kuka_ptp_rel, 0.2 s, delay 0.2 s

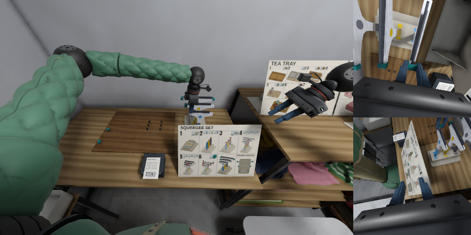R joints 112 86 -104 128 -54 72 124, 532 -350 375, -5 62 -79, 100 9 0, 36. L joints 98 27 -102 107 94 -81 -6, 706 -22 245, 0 3 -100, -100 -9 0, 22. Torso joints 690. Base. Camera 145 4 694, 73 8 -68, 11 -99 0

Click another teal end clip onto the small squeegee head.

L: GRIP(0.3)
